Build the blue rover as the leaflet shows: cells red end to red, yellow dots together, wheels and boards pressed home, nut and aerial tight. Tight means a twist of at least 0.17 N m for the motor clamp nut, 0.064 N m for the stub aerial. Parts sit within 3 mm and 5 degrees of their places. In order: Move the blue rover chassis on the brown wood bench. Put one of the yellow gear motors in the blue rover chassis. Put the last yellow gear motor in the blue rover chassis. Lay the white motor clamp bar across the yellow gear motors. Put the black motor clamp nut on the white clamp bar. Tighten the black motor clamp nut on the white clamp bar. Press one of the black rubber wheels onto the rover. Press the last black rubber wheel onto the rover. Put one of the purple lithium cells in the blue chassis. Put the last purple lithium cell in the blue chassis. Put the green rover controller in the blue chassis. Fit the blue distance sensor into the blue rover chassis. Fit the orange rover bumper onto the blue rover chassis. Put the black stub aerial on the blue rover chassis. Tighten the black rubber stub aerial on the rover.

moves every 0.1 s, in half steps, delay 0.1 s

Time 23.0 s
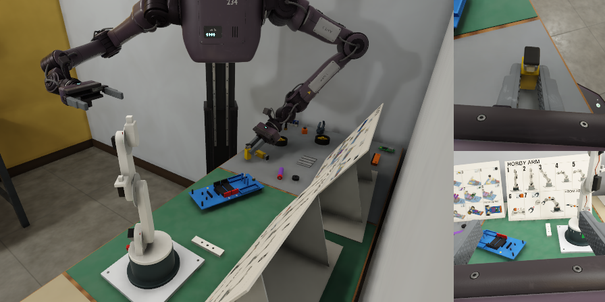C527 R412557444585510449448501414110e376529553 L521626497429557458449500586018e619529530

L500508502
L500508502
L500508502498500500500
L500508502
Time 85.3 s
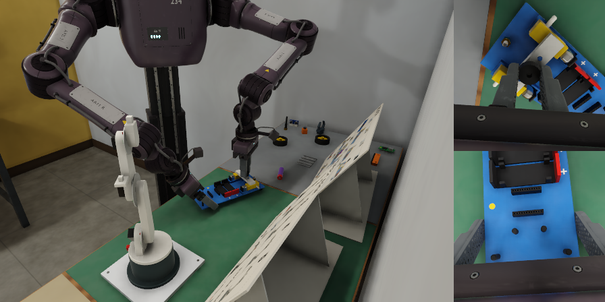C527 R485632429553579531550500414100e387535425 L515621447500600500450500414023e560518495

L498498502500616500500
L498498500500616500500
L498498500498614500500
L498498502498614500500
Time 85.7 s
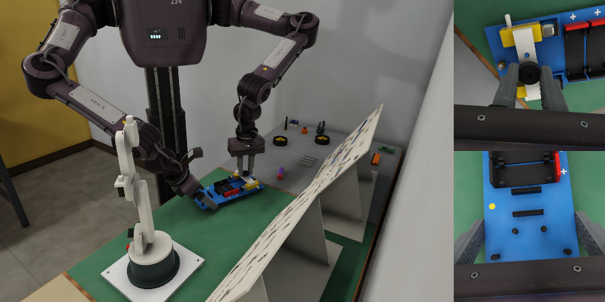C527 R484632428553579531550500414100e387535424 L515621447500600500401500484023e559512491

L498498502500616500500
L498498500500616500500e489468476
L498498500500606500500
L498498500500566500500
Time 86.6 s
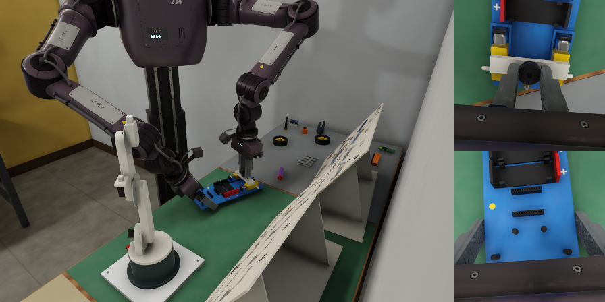C527 R484632429553579531551500414100e387535424 L515621447499600500448500585023e557504486

hold
hold
hold
hold
L498498500500476500500
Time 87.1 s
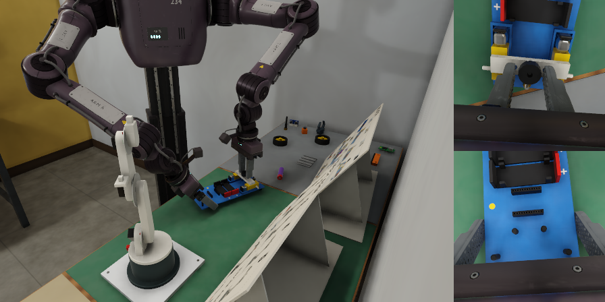C527 R484632429553579531551500414100e387535424 L515621447499600500447500585031e558504486

L498498500500432500500
L498498502500402500500
L499500504500394500500
L498500502500392498500
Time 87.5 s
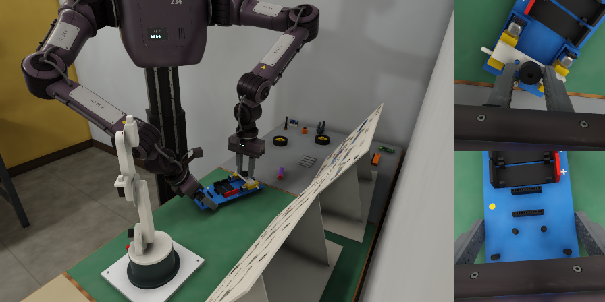C527 R484632429553579532551500414100e387535424 L515621447499600500411500545031e559508489

L498500502500392500500e502522510
L498498502500392500500
L498498500500392500500
L500500502500392500500
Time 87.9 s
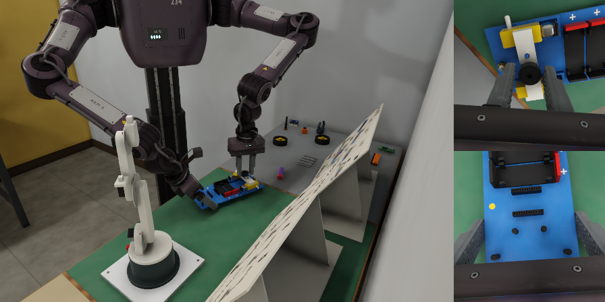C527 R484632429553579532551500414100e387535424 L515621447500600500407500464031e560513492

L498500502500394500500
L498498502500394500500e497516505
L498498502500392500500
L498498500500392498500
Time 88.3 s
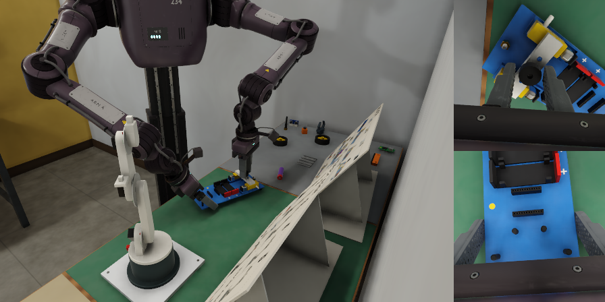C527 R484632429553579532551500414100e387535424 L515621447500600500463500407031e560518495

L498500502500392500500
L498498500500392500500
L500498502500392500500
L498500502500394500500e497514505
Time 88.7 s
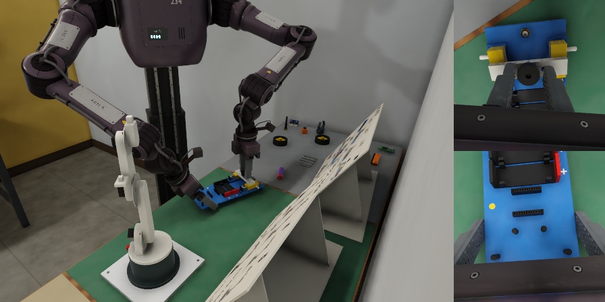C527 R484632429553579532551500414100e387535424 L515621447500600500544500410031e560523498

L498500502500394500500
L498498500500394500500
L498498502500392500500
L498498502500392500500
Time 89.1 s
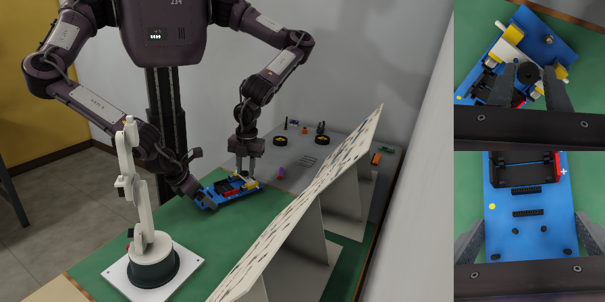C527 R484632429553579532551500414100e387535424 L515621447500600500596500471031e559526500

L498498502500392500500e495514505
L498498500500392500500
L498498500500392500500
L498500502500418500487
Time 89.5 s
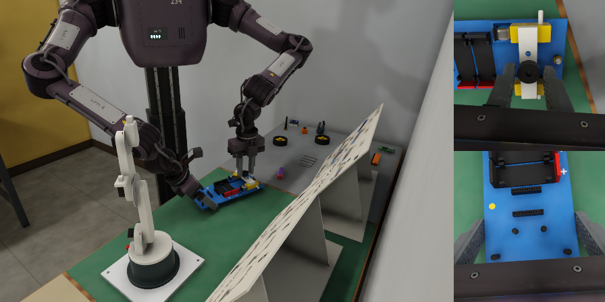C527 R484632429553579532551500414100e387535424 L515621447500600501586500551031e558530502

L498500502498462500500
hold
L498498502500500500500
hold
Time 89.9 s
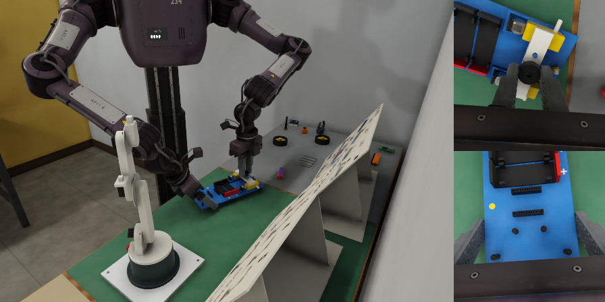C527 R484632429553579532551500414100e387535424 L515621447500600500569501572024e558532504

hold
L498498502500500500494
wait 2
L500498502500550500500e502488487
L500498502500598500500
L500498502500614498500
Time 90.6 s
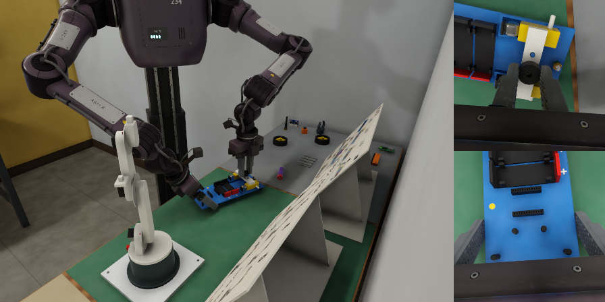C527 R484632429553579532551500414100e387535424 L515621447499600500586500552023e558531503

L500498502500614498500
L500498502500614498500e501480482
L500498502500614498500
L500498502500616498500
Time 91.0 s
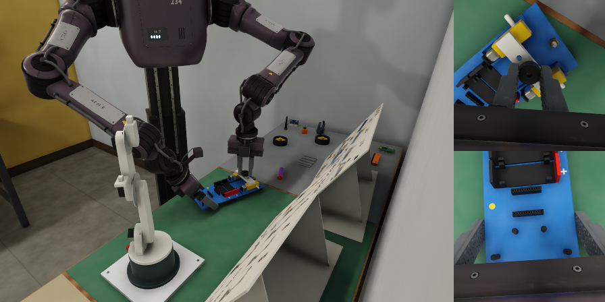C527 R485632429553579531551500414100e387535424 L515621447500600500595500468023e559527500

L500498502500616498500
L500498502500616498500e501478484
L500498502500614498500
L500498502500614498500
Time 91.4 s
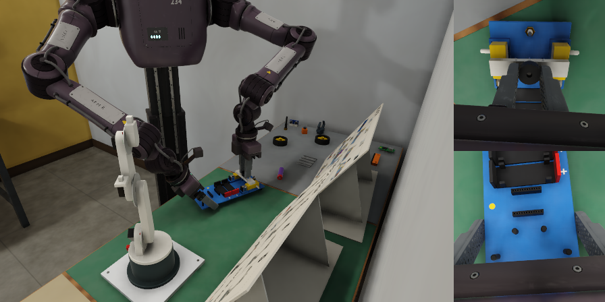C527 R485632429553579531551500414100e387535424 L515621447500600500535500406023e560523498

L500498502500616500500
L500498500498616500500e499476484
L500498500498614500500
L500498500498614498500
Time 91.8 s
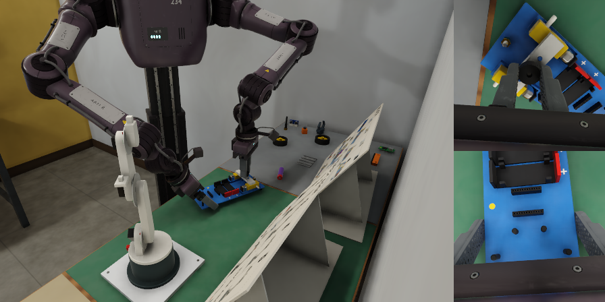C527 R485632429553579531551500414100e387535424 L515621447500600500450500414023e560518495

L500498500498616500500
L498498500500616500500e497474482
L498498500498614500500
L498498500498614500500
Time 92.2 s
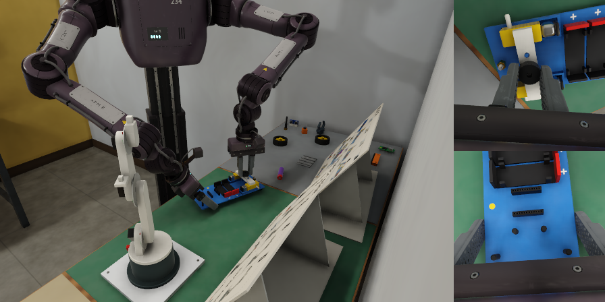C527 R484632428553579531550500414100e387535425 L515621447500600500401500484023e560513492

L498498502500614500500e492474479
L498498502500614500500
L498498502500608500500
L498498502500566500500
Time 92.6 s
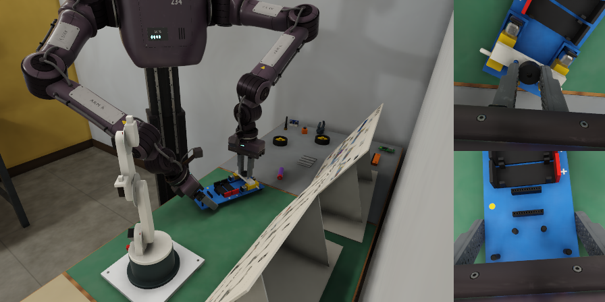C527 R484632428553579531551500414100e387535424 L515621447500600500424500565023e559508488

L498498502500522500500
hold
hold
L498498500500500500510
L498498500500500500508
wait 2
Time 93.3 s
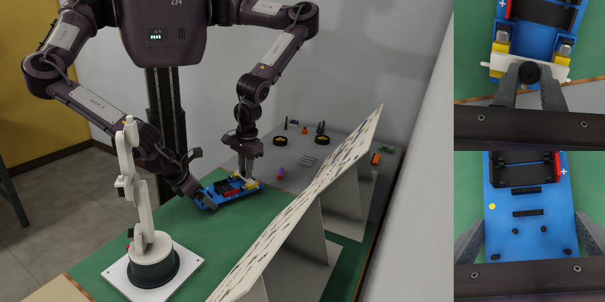C527 R484632428553579531551500414100e387535424 L515621447499600500439500579023e558506487

hold
hold
L500498502500474500500
L500498502500428500500
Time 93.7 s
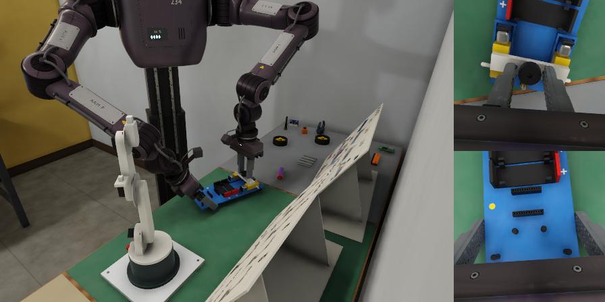C527 R484632429553579531551500414100e387535424 L515621447499600500438500579031e558506487

L498500502500398500500e504522511
L498500502500388500500
L500498502500386498500
L500498502500386498500
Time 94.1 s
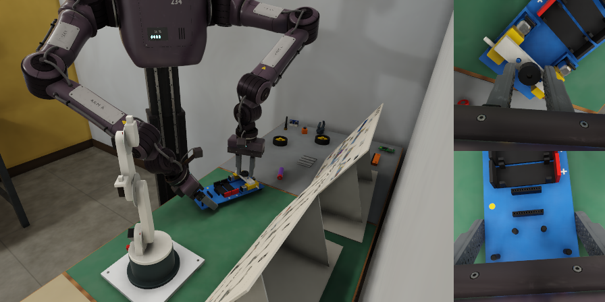C527 R484632429553579532551500414100e387535424 L515621447499600500402499522031e559510490

L498500502500386500500
L498500502500386500500e500520508
L498498502500388500500
L498498500500388500500
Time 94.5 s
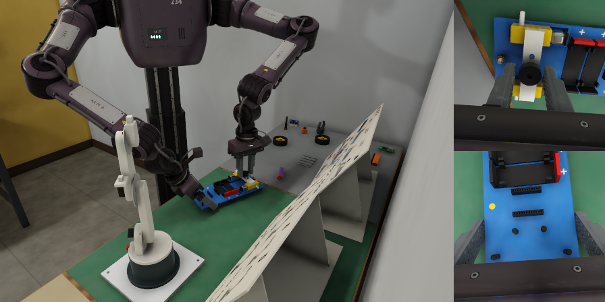C527 R484632429553579532551500414100e387535424 L515622447500600500421500439031e560516493

L498500502500388500500
L500498502500386500500
L500498502500386500500e497516507
L498498502500388500500
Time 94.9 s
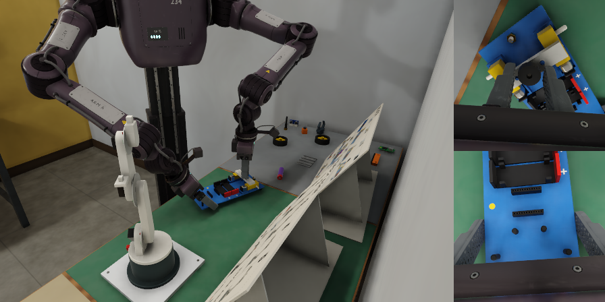C527 R484632429553579532551500414100e387535424 L515621447500600500496500400031e560521497

L498498500500388500500
L498500502500386500500
L498500502500386500500
L498498502500388500500e494516503
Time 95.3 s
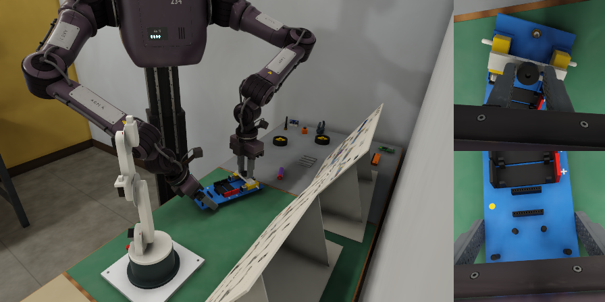C527 R484632429553579532551500414100e387535424 L515621447500600500574500432031e559525499

L498498500500388500500
L498498500500386500500
L498500502500386500500
L498500502500388500500e495514505
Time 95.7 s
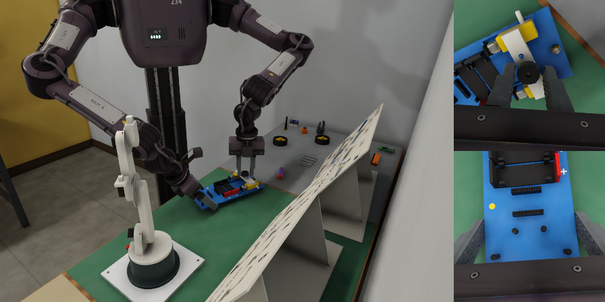C527 R484632429553579532551500414100e387535424 L515621447500600500599500513031e559529501

L498498502500414500487
L498498500500458500500
hold
hold
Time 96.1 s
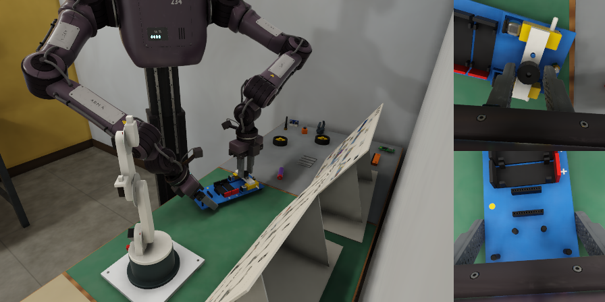C527 R484632429553579532551500414100e387535424 L515621447500600500574500568031e558532503

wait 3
L500498502500500500493
hold
hold
L498498502500550500500
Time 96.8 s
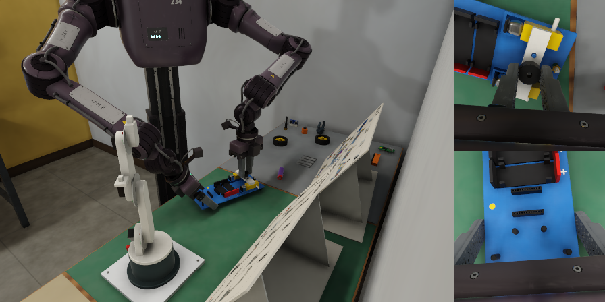C527 R484632429553579532551500414100e387535424 L515621447500600500573500568024e558532503

L498498502500598500500
L498498502500612500500
L498498502500614500500e503478485
L500498502500616500500
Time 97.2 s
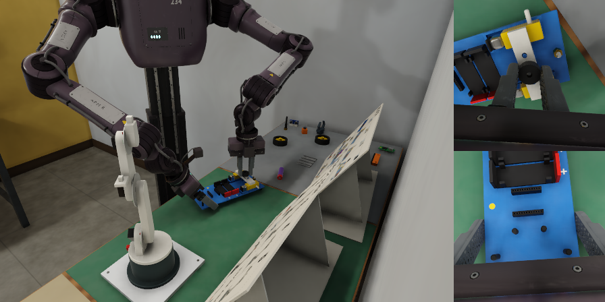C527 R484632429553579532551500414100e387535424 L515621447500600501600500505024e558530501

L500498502500616500500
L500498502500614500500
L500498502500614500500e503478485
L500498502500616500500
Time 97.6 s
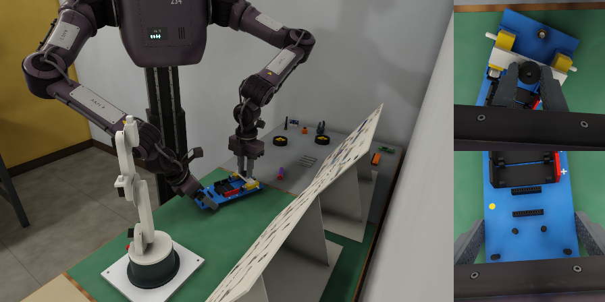C527 R485632429553579531551500414100e387535425 L515622447500600501567500426024e559525499

L500498502500616500500
L500498502498614500500
L500498502498614500500e501474485
L500498502500614498500
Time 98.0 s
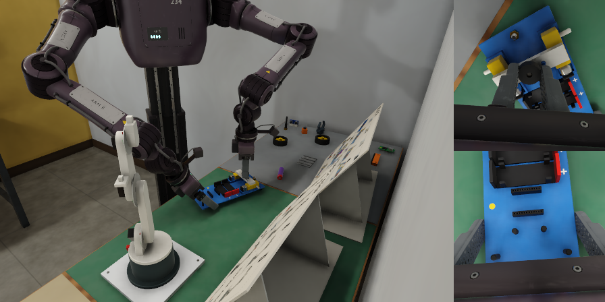C527 R485632429553579531551500414100e387535424 L515622447500600500485500401024e560521497

L500498500500616498500
L500498500500616500500
L500498500498614500500
L498498502498614500500
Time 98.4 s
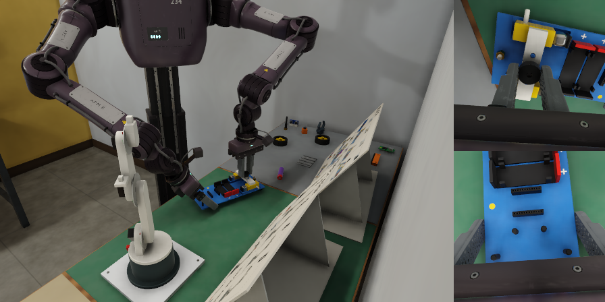C527 R485632429553579531550500414100e387535425 L515622447500600500414500449024e560516493

L498498502498616500500e494472481
L498498500500616500500
L498498500500614500500
L498498502498614500500
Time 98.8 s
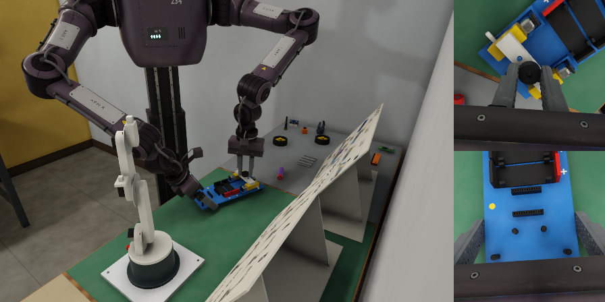C527 R484632428553579531550500414100e387535425 L515622447500600500406500534024e559510490

L498498502500608500500
L498498502500566500500
L498498500500522500500
hold
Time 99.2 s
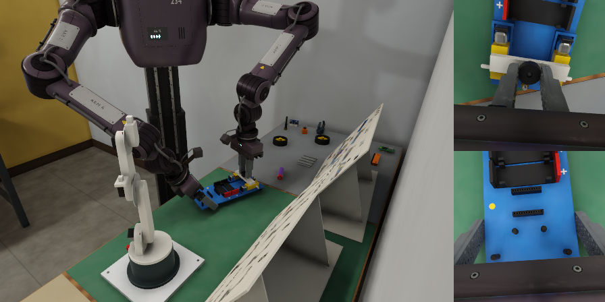C527 R484632429553579531551500414100e387535425 L515622447499600500443500582024e558506487

hold
L498498500500500500510
L498498500500500500508
hold
hold
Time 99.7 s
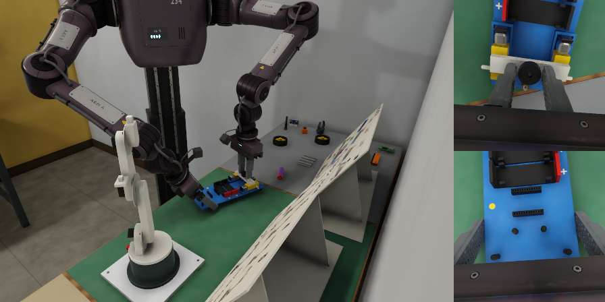C527 R484632428553579531551500414100e387535424 L515622447499600500444500583034e558506487

L500498502500474498500
L500498502500426500500e503514507
L499500504500396500500
L499500504500388500500
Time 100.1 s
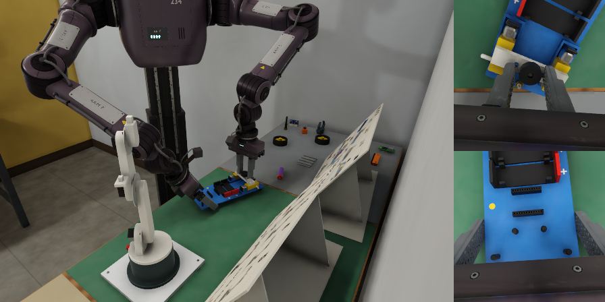C527 R484632429553579531551500414100e387535424 L515622447499600500418500557032e558507488

L500498502500384500500
L500498500500384500500
L498500502500386500500e500522508
L498500502500386498500
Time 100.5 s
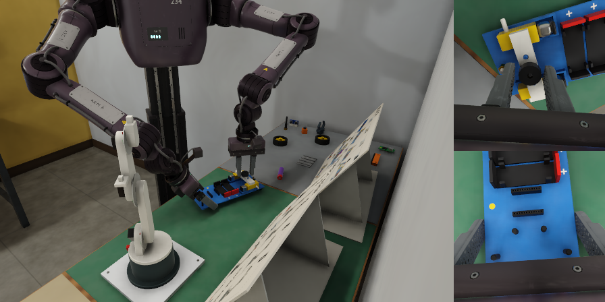C527 R484632429553579532551500414100e387535424 L515622447500600500404500473032e560513492

L498498500500386500500
L498498502500384500500
L498498502500384500500
L500500502500386500500e497518507
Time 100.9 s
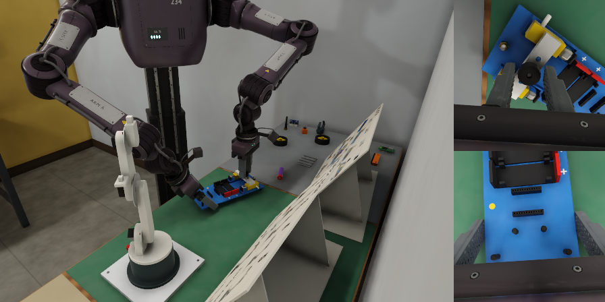C527 R484632429553579532551500414100e387535424 L515622447500600500460500408032e560518495

L500500502500386500500
L498498500500386500500
L498498502500386500500
L498500502500384500500e495518505
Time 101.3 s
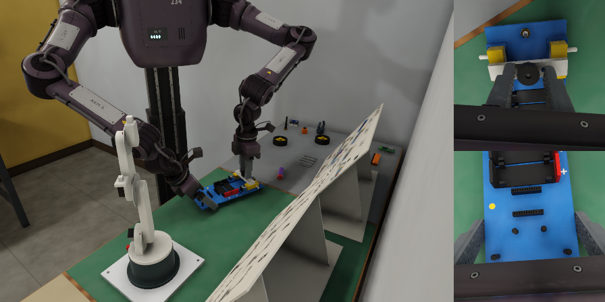C527 R484632429553579532551500414100e387535424 L515622447500600500545500411032e560523498

L498500502500384500500
L498498500500386500500
L498498502500386500500
L496498503500386500500
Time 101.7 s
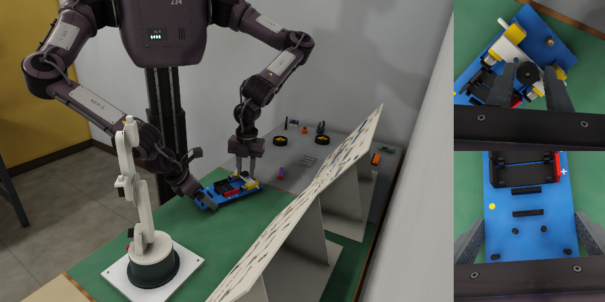C527 R484632429553579532551500414100e387535424 L515622447500600500598500479032e559527500

L498500502500386500500e495514505
L498500502500386500500
L498498502500410500486
L498498502500458500500
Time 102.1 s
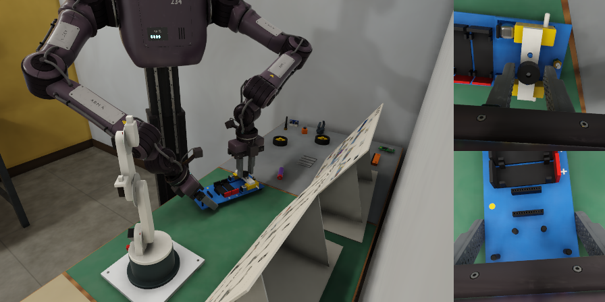C527 R484632429553579532551500414100e387535424 L515622447500600500580500560032e558531502

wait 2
L500498502500500500500
hold
L498498502500500500493
L498498502500500500504
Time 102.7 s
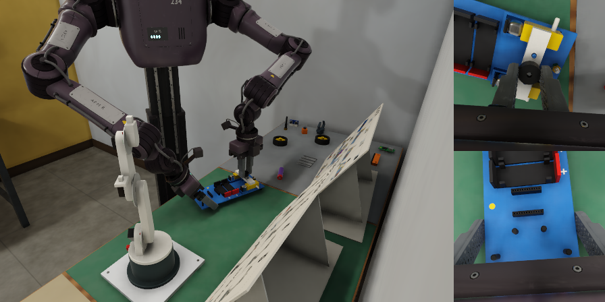C527 R484632429553579532551500414100e387535424 L515622447500600500573500568024e558532503

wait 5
L498498502500550500500
L498498502500598500500
L500498502500614500500e503480485
L500498502500614500500
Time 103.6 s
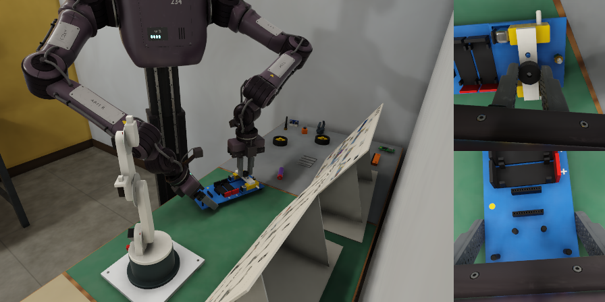C527 R484632429553579532551500414100e387535424 L515622447500600500596500526024e558531502

L500498502500614500500
L500498502500616500500e503478483
L500498502500616500500
L500498502500614500500
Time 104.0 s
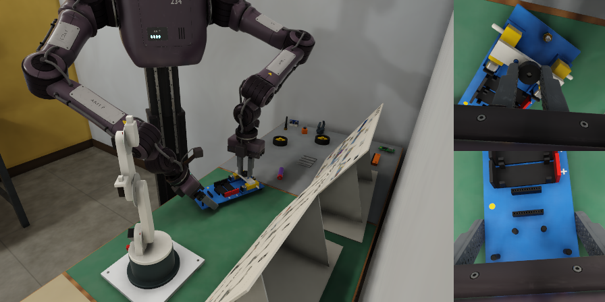C527 R485632429553579532551500414100e387535424 L515622447500600500581500442024e559526500

L500498502500614500500
L500498502500616498500e501478484
L500498502500616498500
L500498500500616500500
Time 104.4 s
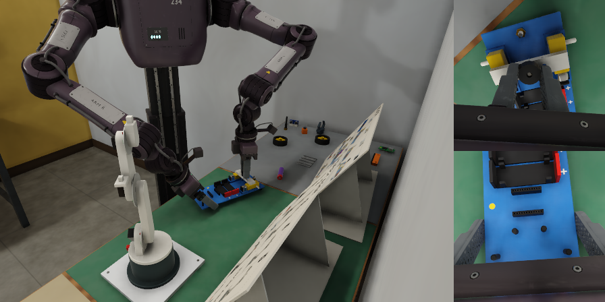C527 R485632429553579531551500414100e387535424 L515622447500600500507500400024e560522497

L500498500500614500500
L500498500498614498500e499474484
L500498502498616498500
L498498502500616500500
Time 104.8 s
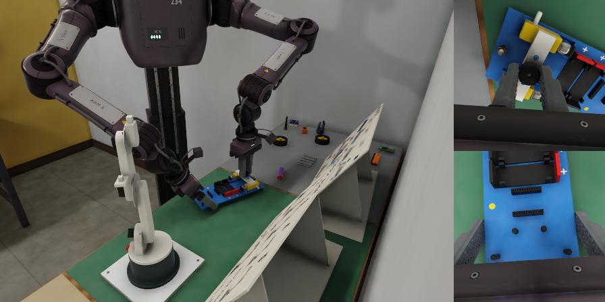C527 R484632429553579531551500414100e387535424 L515622447500600499427500431023e560517494

L498498502500616500500
L498498502500616500500e494474481
L499498504500618498500
L498498502500618498500
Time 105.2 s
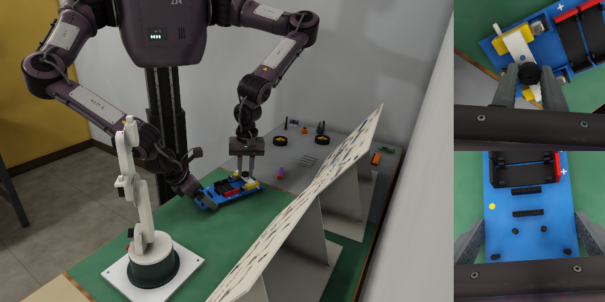C527 R484632429553579531550500413100e387535425 L515622447500600499401500511025e560512491

L498498500500616500500
L498498500500608500500e487474476
L496498503500570500500
hold
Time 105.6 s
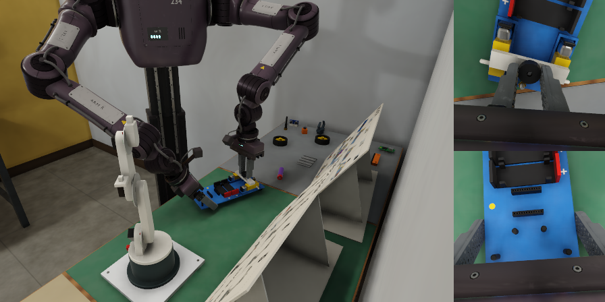C527 R484632428553579531550500414100e387535425 L515622447499600500440500580025e558506487

L498498502
hold
L498498502500502500490
hold
L498498500500506500500
L498498500500530500500e498506498
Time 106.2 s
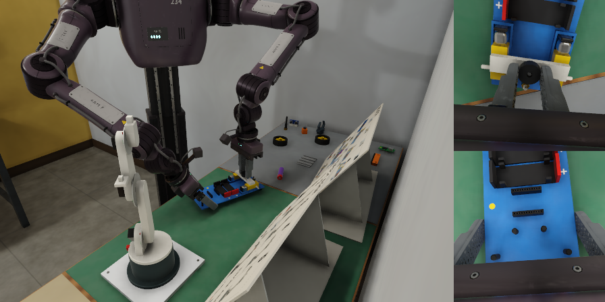C527 R484632428553579531551500414100e387535424 L515622447500600500444500583024e558505487

L498498502500556500500
L500498502500568500500e497500496
L498498502498570500500e500506502
R498498502500500500500 L498498502500474500500e497500496
